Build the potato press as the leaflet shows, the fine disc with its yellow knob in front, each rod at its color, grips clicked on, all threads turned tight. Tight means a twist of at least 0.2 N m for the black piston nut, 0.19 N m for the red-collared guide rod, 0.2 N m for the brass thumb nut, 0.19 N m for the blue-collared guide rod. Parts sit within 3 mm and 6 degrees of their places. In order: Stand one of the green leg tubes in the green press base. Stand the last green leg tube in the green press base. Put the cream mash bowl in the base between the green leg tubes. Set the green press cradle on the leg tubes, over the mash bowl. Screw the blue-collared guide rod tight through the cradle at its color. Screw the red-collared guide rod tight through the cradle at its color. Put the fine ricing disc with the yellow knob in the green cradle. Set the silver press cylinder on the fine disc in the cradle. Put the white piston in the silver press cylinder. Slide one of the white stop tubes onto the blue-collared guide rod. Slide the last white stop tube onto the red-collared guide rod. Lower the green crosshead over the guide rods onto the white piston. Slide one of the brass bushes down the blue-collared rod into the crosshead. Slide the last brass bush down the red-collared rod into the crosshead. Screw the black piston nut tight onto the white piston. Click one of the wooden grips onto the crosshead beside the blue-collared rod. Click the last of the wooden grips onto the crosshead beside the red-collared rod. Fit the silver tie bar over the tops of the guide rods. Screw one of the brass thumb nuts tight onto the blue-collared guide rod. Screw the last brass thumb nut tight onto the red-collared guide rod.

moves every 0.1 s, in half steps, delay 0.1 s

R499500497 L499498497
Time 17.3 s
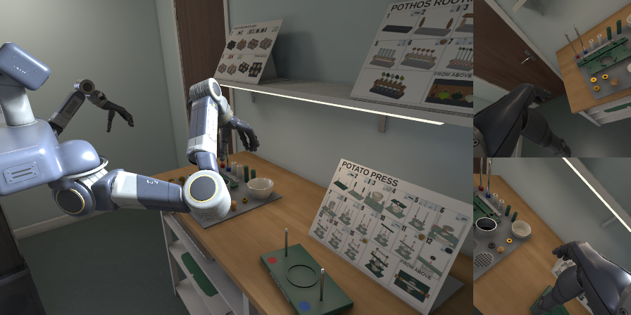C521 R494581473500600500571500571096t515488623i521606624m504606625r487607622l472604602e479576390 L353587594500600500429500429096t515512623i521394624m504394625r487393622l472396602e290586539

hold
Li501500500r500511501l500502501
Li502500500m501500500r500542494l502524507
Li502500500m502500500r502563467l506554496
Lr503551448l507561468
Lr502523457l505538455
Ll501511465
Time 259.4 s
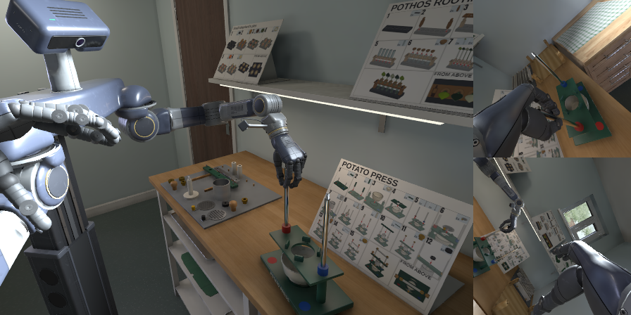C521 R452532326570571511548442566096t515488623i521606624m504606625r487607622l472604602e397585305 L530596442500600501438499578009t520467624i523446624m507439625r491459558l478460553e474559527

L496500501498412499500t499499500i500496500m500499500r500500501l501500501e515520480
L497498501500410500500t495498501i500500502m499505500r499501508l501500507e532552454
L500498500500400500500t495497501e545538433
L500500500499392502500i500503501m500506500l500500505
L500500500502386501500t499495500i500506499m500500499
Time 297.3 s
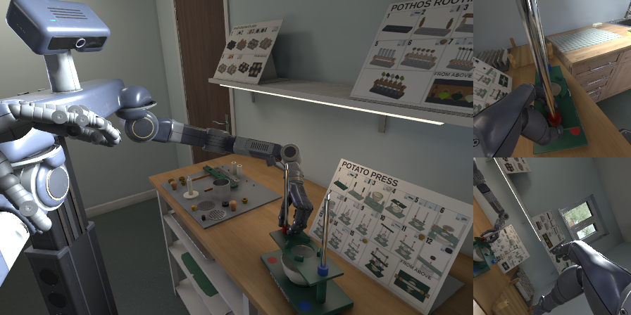C521 R452533326570571511548442566096t515488623i521606624m504606625r487607622l472604602e397585305 L531634442462588472440500580032t516477624i524430625m507430626r490460566l479461559e469587522

L493500508500434500500t499497500i500504500m500504500
L494500504500458500500t499495500i500505500m500506500
Li500505500m500506500
L498500499500498500500t500496500i499506500m500501499
Lt500496500i499501500
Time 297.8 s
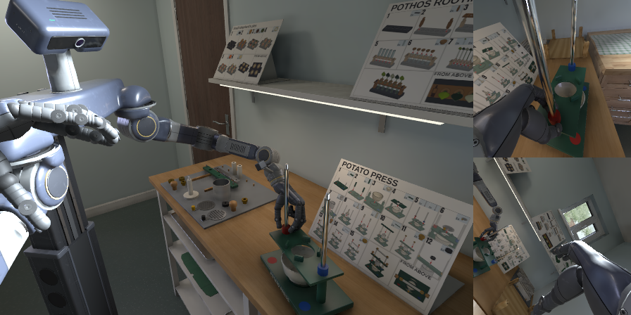C521 R452532326570571511548442566096t515488623i521606624m504606625r487607622l472604602e397585305 L531634443475588460415500552024t515473624i524435626m507434626r490460566l479461559e462586529

Lt500495499i499503499m499504499
Lt502480493i499510496m499512496r500500498l500500498
Lt504468486i498518493m499519492r500500497
Lt505464483i497520492m499521490l501500497
L499498502500512500500m499521491r500500497
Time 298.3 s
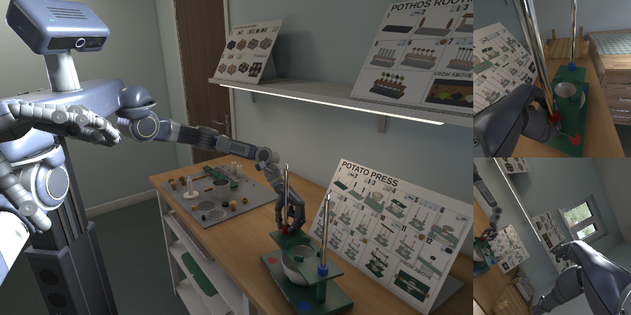C521 R452532326570571511548442566096t515488623i521606624m504606625r487607622l472604602e397585305 L530634443475588460415500552019t515469624i524437625m506435625r490460563l478461558e462586529

L502498501500524500500r500500497l501499498
L502500501500528500500i497520493l501499498
L500498500500530500500t503464483i497519493r500500497l500500498
L500498500499532502500t501463482m499518492l500500498
L500498500499530502500r499499497l500500498e530492472
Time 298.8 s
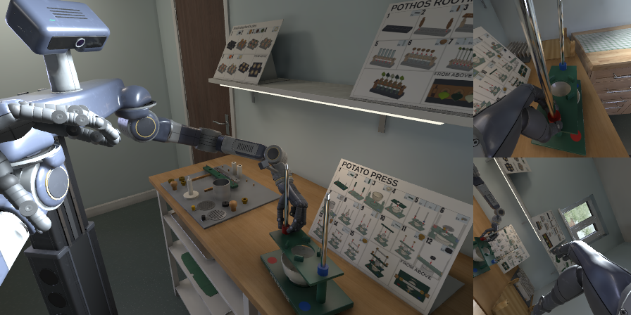C521 R452532326570571511548442566096t515488623i521606624m504606625r487607622l472604602e397585305 L531634443467588467429500571018t518470624i524438625m506437624r491460559l479460554e468587523

L497498501500518500500
L497498503500506500500t498463482l500499498
L497498503m501516494r500499499
hold
Lt498470487i498514494m501513495l500499499
Lt498488496i499506498m500505498l500499500
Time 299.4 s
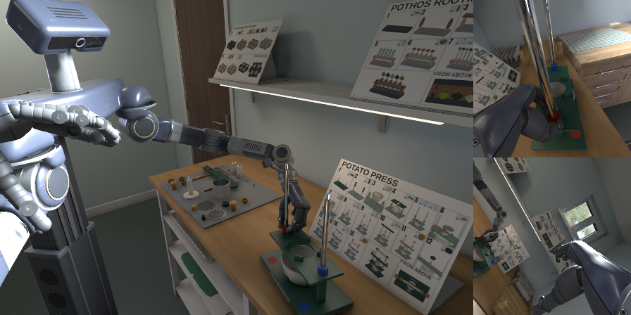C521 R452532326570571511548442566096t515488623i521606624m504606625r487607622l472604602e397585305 L531634443464588470437500578018t519470624i523438625m505438624r490458557l478459551e469587522

Lt500501500i500499500m499500500r500501500l500500501
Lt500502500i500498500m499498500l500501501
Lt500503500i500497500m500497500
Lt500503500i500497500m500496500
Lt498505500i500495500m501493501r500500503l501501502
Lt497504500m502492501r500501504l501501504
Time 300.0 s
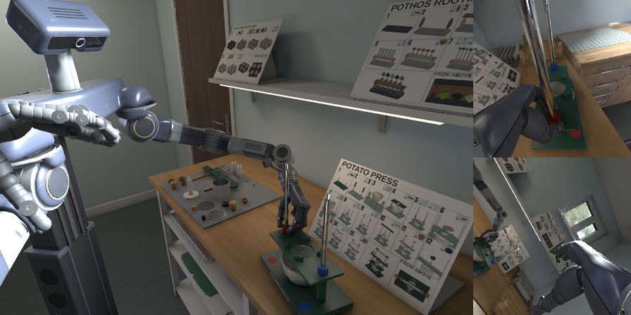C521 R452532326570571511548442566096t515488623i521606624m504606625r487607622l472604602e397585305 L531634443463588471438500578026t519474624i523433625m504434624r490459557l478459552e470586521

Lt497502500r500500507
Lt497500500m502495501r500500505
Lm501499501l500500502
Lr500500502
Lm500501500r500500502l500500502
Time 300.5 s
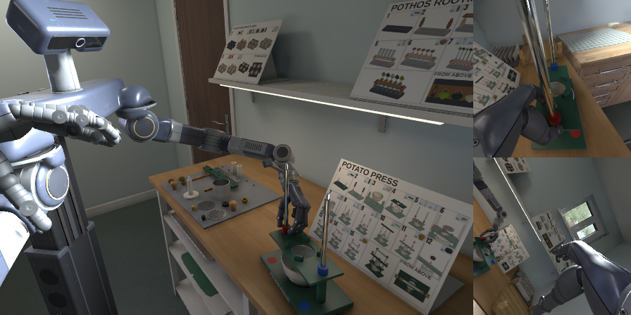C521 R452532326570571511548442566096t515488623i521606624m504606625r487607622l472604602e397585305 L531634443463588470438500578034t515477624i523430625m507426625r490460565l478460557e470586521

L497500501500496500500l500500502
L497500503500470500500
L494500506502440501500m500501500e454496550
L492498506500446500500t500495500i500504500m500505500e463490543
L492498504498474499500e484494518
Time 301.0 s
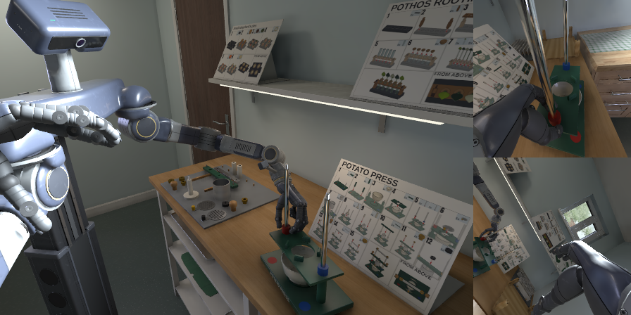C521 R452532326570571511548442566096t515488623i521606624m504606625r487607622l472604602e397585305 L530634443474588461416500555031t515476624i523431625m507428625r490460566l478460559e463586529

Li500504500m500505500
Lt500496500i500499500m500505500
L500500500t500496500i500499500m499500500
Lt500501500i500499500m499500500
Lt501485495i499508498m499507497r500500499l501500499
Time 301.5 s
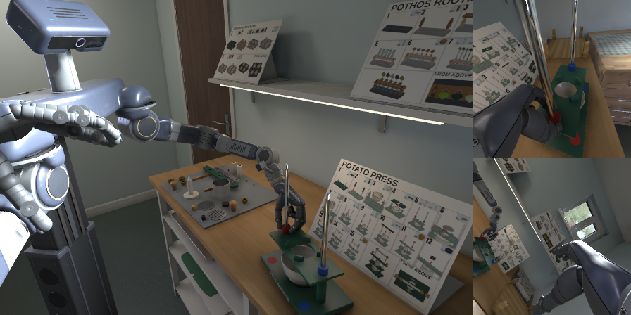C521 R452533326570571511548442566096t515488623i521606624m504606625r487607622l472604602e397585305 L530634443475588460415500552025t515472625i524432625m506432625r490460566l478460559e462585529

Lt503471488i498516495m499515494r500500497l501500498
Lt504463482i498519493m499520491
Li498518494r500500497l501500498
L501498503500514500500r500500497l500500498
L502500501500536500500r500500497l500500498
L505500497500550500500r500500497l500500498
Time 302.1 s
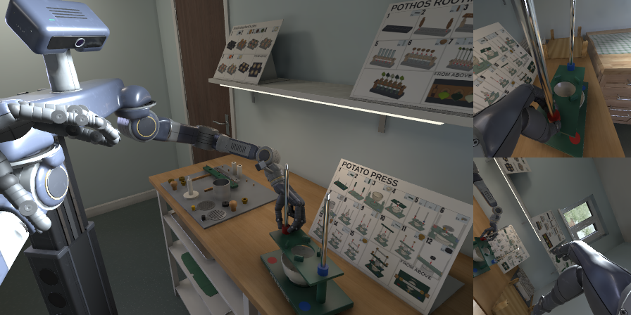C521 R452532326570571511548442566096t515488623i521606624m504606625r487607622l472604602e397585305 L530634443474588461417500556018t516468624i524436625m505435624r490460562l479460556e463586529

L503500497500556500500m501517494r500500497l500499498
L503498497500556500500e553484446
L501498496500556500500t497464482m501514495r500499498l500499498
L499496497499542502500
hold
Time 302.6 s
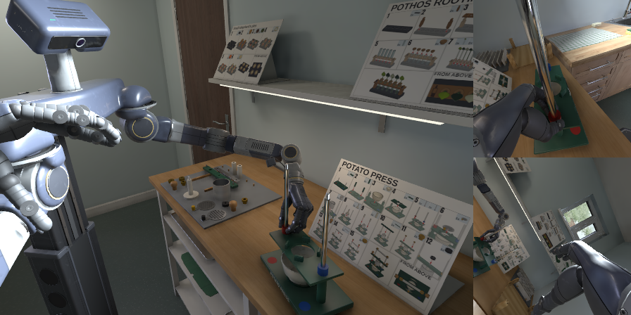C521 R452533326570571511548442566096t515488623i521606624m504606625r487607622l472604602e397585305 L531635443458588480458500591017t523470624i524437624m505438623r490459558l478459553e477584513

Lt493462481r499499498l500499498
L496496501500502500500
hold
Lt495464483i498516494m501512495r500499500
Lt495482494i499508498m501506498
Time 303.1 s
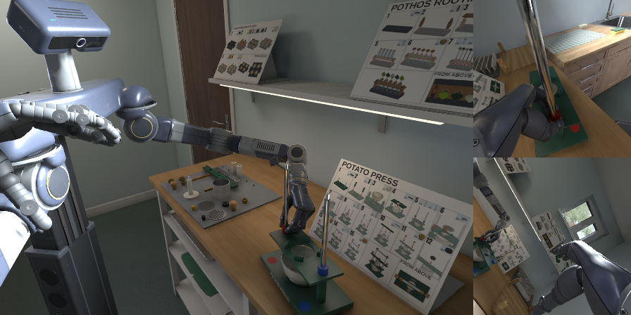C521 R452532327570571511548442566096t515488623i521606624m504606625r487607622l472604602e397585305 L531635443457588481461501592018t522470624i524437625m505438624r490458556l478458551e477584513

Lt501500500i499500500m499500500r500500501
Lt500502500i500498500m500498500r500501500
Lt500502500i500497500m500497500
Lt500503499i500496500m500496500
Lt498506499i500496500m500495500r500501502l500501501
Lt496505500m501496501r500501504l501502505
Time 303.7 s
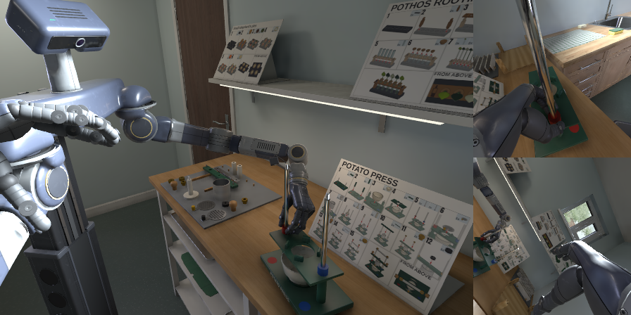C521 R452532326570571511548442566096t515488623i521606624m504606625r487607622l472604602e397585305 L531634443456588482462500592028t521475624i524432625m504433624r490459557l478458551e478584512

Lt495502500r500498505l500502504
Li500499500r500500506l500500504
Lt497499501m501499501l500501504
Lr500502504l501501504
Lt499500500r500500502
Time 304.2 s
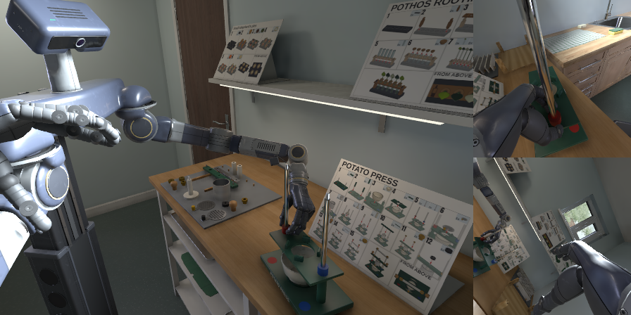C521 R452532326570571511548442566096t515488623i521606624m504606625r487607622l472604602e397585305 L531634443456588482462500592032t516477625i524430625m506430625r490460564l478461558e478584512

Lr500500502
L501494503500498500500l500500501
L504488506501496498500
L509482511501490496500
L511478516504484493500
L511482525506478489500e482488536
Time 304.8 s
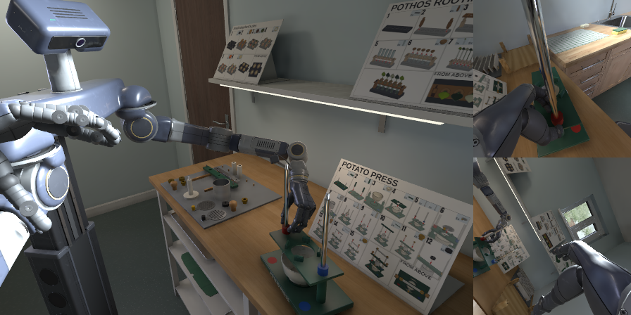C521 R452533326570571511548442566096t515488623i521606624m504606625r487607622l472604602e397585305 L533632444459589480456500590032t515477624i524430625m506430625r490460566l479461559e476582515

L508488532506472487500e472490546
L501494540508468488500
L491498547508468488500
L483502553508470488500
L474506559509470490500e442492555
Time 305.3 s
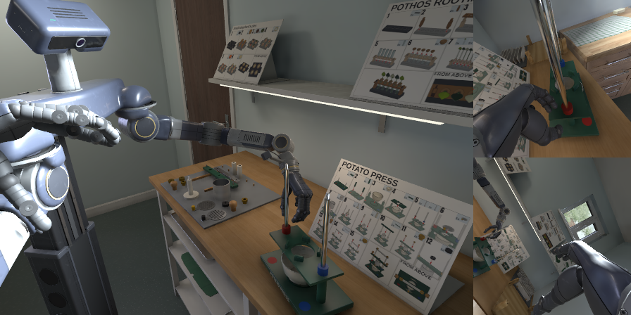C521 R452532326570571511548442566096t515488623i521606624m504606625r487607622l472604602e397585305 L534630454476595478433500575032t515477624i524430625m506430625r490460566l479461560e464581530

L467510561509468492500e436488553
L463510562509468492500
L457510562510468495500
L455512559510468495500
L457512555510468495500
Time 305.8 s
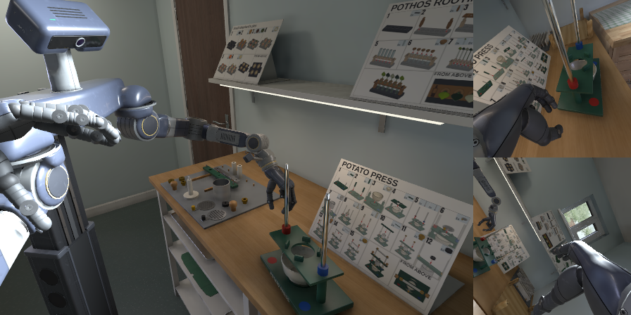C521 R452532327570571511548442566096t515488623i521606624m504606625r487607622l472604602e397585305 L525633471489598482414500551032t515477624i524430625m506430625r490460566l479461560e445578543

L455510553509468497500
L455510553509468497500
L454510550509466499500e439504514
L457510547509470499500e444504509
L462508540509474499500
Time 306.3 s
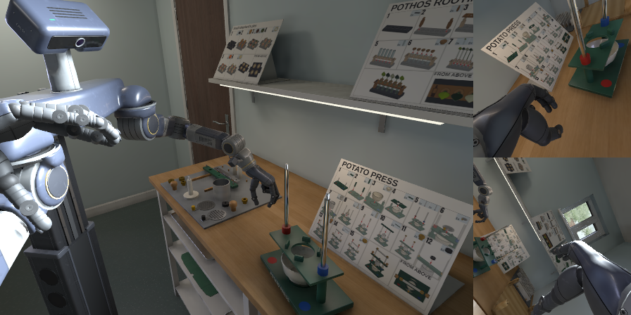C521 R452532327570571511548442566096t515488623i521606624m504606625r487607622l472604602e397585305 L514636486497599488402500521032t515477624i524430625m506430625r490460566l479461560e427579548

L471506531506480500500
L480504523504488499500
L487502513
L494500504
hold
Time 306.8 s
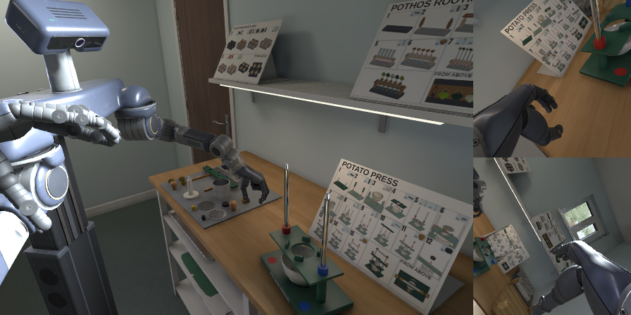C521 R452532327570571511548442566096t515488623i521606624m504606625r487607622l472604602e397585305 L508637493500600492400500509032t515477624i524430625m506430625r490460566l479461560e420581548

hold
hold
B499499504
B496495516
B493491531
B490487545
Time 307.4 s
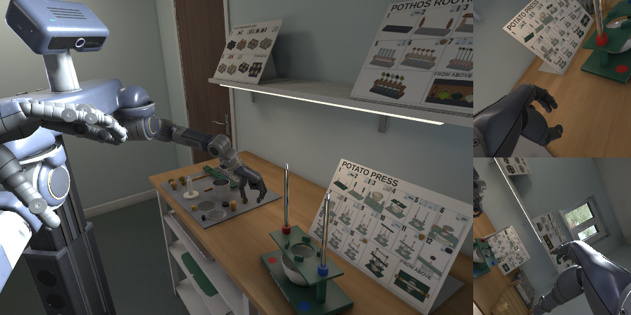C521 R455532329569571514545442568096t515488623i521606624m504606625r487607622l472604602e401585304 L503638497500600492400500504032t515477624i524430625m506430625r490460566l479461560e412581548

B488483556
B487480564
B486479568
B485479569
B486479566
